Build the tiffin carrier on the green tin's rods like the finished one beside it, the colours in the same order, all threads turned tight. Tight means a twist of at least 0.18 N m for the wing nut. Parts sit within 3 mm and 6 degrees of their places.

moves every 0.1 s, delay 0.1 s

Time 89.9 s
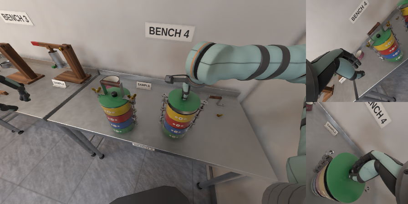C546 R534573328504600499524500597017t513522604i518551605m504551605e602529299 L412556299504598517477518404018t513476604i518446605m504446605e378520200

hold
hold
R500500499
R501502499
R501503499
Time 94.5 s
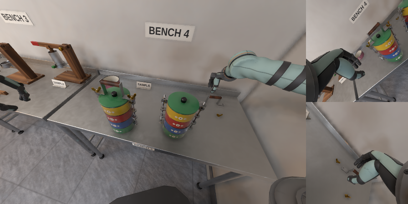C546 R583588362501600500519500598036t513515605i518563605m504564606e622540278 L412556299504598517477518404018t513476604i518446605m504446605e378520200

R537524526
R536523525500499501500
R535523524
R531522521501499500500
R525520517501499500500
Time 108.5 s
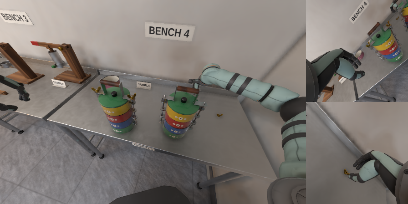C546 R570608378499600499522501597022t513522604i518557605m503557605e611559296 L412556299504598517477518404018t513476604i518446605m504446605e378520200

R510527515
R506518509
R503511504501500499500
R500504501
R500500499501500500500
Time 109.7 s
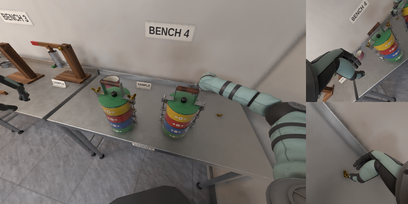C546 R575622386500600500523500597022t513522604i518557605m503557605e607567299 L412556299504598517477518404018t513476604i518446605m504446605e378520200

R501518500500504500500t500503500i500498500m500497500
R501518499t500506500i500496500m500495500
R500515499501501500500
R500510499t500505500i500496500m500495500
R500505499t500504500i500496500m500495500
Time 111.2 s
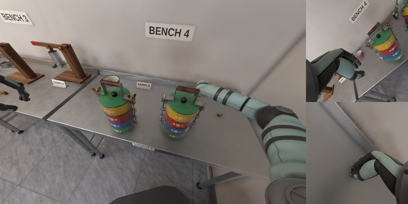C546 R575633386500600500529500596006t512529605i518545605m503550605e604572300 L412556299504598517477518404018t513476604i518446605m504446605e378520200

R500490499m501496498
R499481498i499494498m501495498
R498473496
R493466492
R487461488500499500500
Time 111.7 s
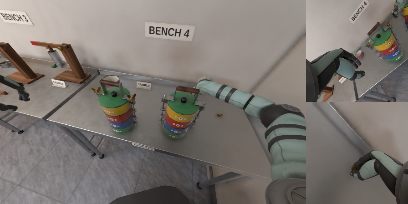C546 R575626386500600501529500596004t513531604i518545605m504550605e606569299 L412556299504598517477518404018t513476604i518446605m504446605e378520200

R481459483e504479499
R476459479499498500500e503478500
R474460476499498500500
R473460475
R473459475500498500500
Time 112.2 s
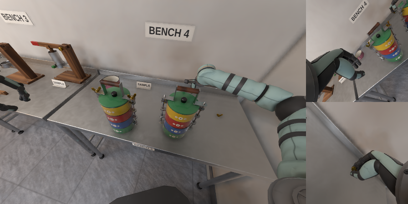C546 R564605376500600501526499597004t513531604i518545605m504550605e609558298 L412556299504598517477518404018t513476604i518446605m504446605e378520200

R472459475
R472459474499498500500
R471460474499498500500
R471462474499498501500
R470462473499498501500
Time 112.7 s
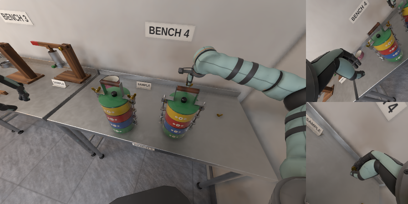C546 R549584363500600501523499597004t513531604i518545605m504550605e607548300 L412556299504598517477518404018t513476604i518446605m504446605e378520200

R469463472499498500500
R469463472500498500500
R469464472500498500500
R468466472499498500500
R468473471499498500500
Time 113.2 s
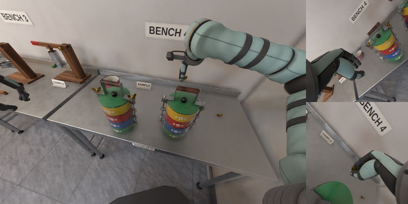C546 R532564349500600501520499598004t513531604i518545605m504550605e598535303 L412556299504598517477518404018t513476604i518446605m504446605e378520200

R470483472500498501500
R473499475500498501500
R478513479
R485523485
R492526491
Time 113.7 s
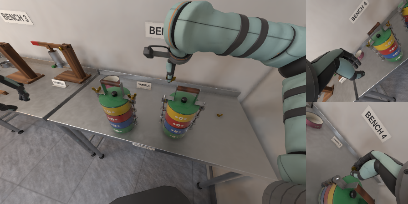C546 R517560335500600501516499599004t513531604i518545605m504550605e587526307 L412556299504598517477518404018t513476604i518446605m504446605e379520200

R497520495499499500500
R500512497
R500505498
Rt502510497
R501499499
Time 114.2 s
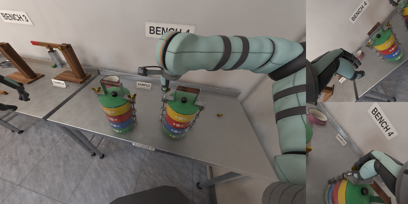C546 R514569333500600500516500599004t513531604i518545605m504550605e585529309 L412556299504598517477518404018t513476604i518446605m504446605e378520200

hold
hold
hold
R501500499501501500500
R501501499501503500500e497504503
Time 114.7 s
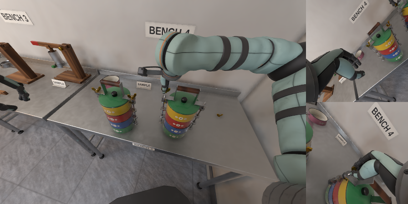C546 R514570333500600500516500599004t514531604i518545605m504550605e585529309 L412556299504598517477518404018t513476604i518446605m504446605e378520200

R502503500500505500500e498505503
R502505500500506501500e497502502
R501505500500505501500e497499501
R501502500500503500500
hold
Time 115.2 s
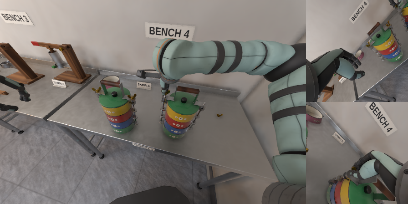C546 R514573333499600501524500597004t514531604i518544605m504550605e584530310 L412557299504598517477518404018t513476604i518446605m504446605e378520200

hold
Rt500509497m500494498
hold
hold
R501499498501501500500
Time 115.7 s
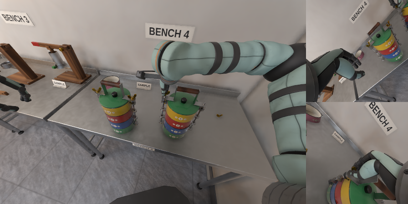C545 R514573334499600501525500597004t514531604i518544605m503550605e584530310 L412557299504598517477518404018t513476604i518446605m504446605e378520200

hold
R501499499500501500500
R501500499500502500500
R501502499
R501503499
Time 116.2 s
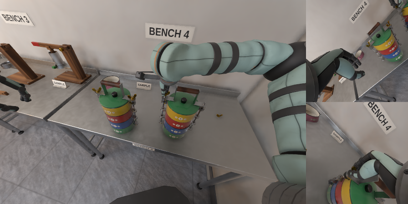C545 R514574333499600501527499596004t514530604i518544605m503549605e583529310 L412557299504598517477518404018t513476604i518446605m504446605e378520201

R502502499
R502501499
R501500499t499510497i500495498
hold
hold
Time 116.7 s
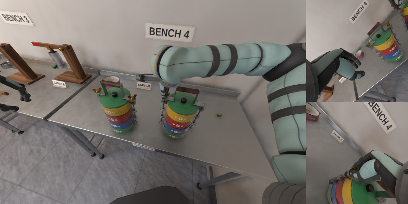C545 R514575333500600501527499596004t514530604i518544605m503549605e583530310 L412557299504598517477518404018t513476604i518446605m504446605e378520201

hold
hold
R501500499
R501501499500501500500
R501501500500505500500
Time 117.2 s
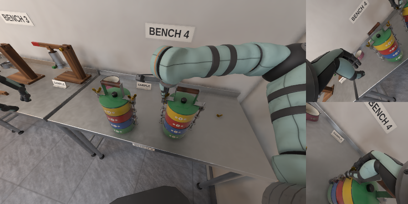C545 R514576333500600501527499596004t513530605i518544605m503549605e583530310 L412557299504598517477518404018t513476604i518446605m504446605e378520201

R502501500500509500500
R502501500500513500500
R502501500500516500500i499497499
R502501500500518500500e482478496
R502501499499518500500e480467490
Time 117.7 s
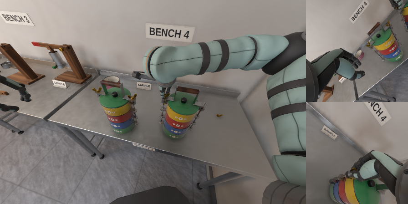C545 R514576334500600501548499588003t513530605i518542604m503549605e578525310 L412557299504598517477518404018t513476604i518446605m504446605e378520201

R502500498499514500500e481468488
R502499499500510500500e485476490
R502499499501506500500
hold
hold
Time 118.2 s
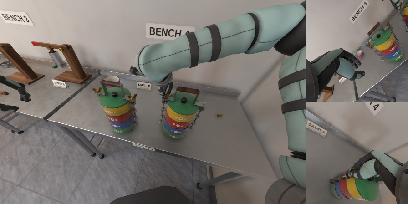C545 R514576334501600501564499577003t513531604i517543604m503550605e570511305 L412557299504598517477518404018t513476604i518446605m504446605e379520201

hold
Rt500505499i500499500m500497499
Rt500501500i500501500m500500501
Rt500499500m500501500
R502500499t500498500i500502500m500502500
Ri500503500m500502499
Rt500497499i500504500m500503499
Rt500491500i500514501m500508500
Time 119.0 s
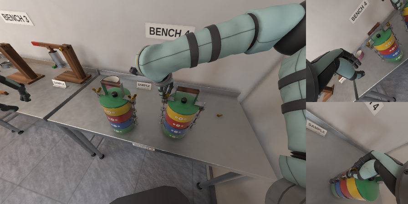C546 R514576334501600501564499577007t513528605i518544604m503552606e570511305 L412557299504598517477518404018t513476604i518446605m504446605e378520200

Rt500486499i500520500m500512500
Rt500490500i500515500m500508500
Ri500508500
hold
hold
R502496499
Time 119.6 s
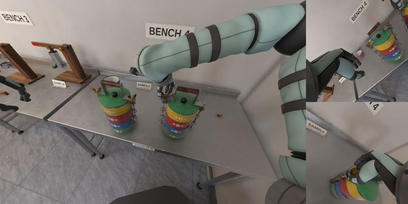C546 R514576334501600501564499577034t513516604i518563605m503562605e570511305 L412557299504598517477518404018t513476604i518446605m504446605e378520200

R502492499e499493495
R501485499e499487491
R501477499e499483488
R504469499t500505500i500496500m500495500e502478483
R509464500500499500500e507478480
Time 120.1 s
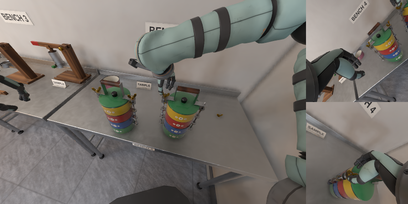C546 R515570333500600501564499577034t513516604i518563605m503562605e570506301 L412556299504598517477518404018t513476604i518446605m504446605e378520200

R517465502500497500500t500505500i500496500m500495500e518486482
R528469505500494500500t499500500i500501500m501500500
R538477507500492500500t500510498i500494499m500497499
R547487508500491500500t500501500i500499500m500499500
R551497508500490500500t501508498i500495499m500497499
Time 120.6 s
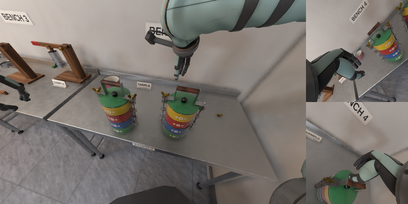C546 R526554336500600501557499582025t513521604i518559605m504558605e583501292 L413556299505598517477518404018t513476604i518446605m504446605e379520200

R551506508500490500500t502518494i500488497m500493498e550532489
R549514508500490499500t500501500i500499500m500499500e546535487
R547521508500491499500t499493502i500503501m500502501
R544528508500492499500
R541532507500492500500
